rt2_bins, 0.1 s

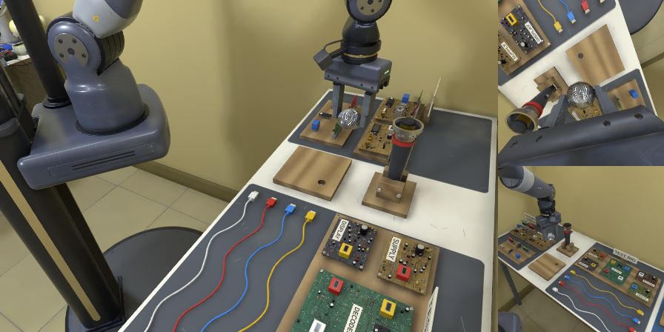R 523 -253 163, 0 -1 -100, -42 91 -1, 52. Base. Camera 131 -755 515, 25 75 -61, 93 -35 -6

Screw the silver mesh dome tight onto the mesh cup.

0 133 119 140 128 128 157 149 128 128 128
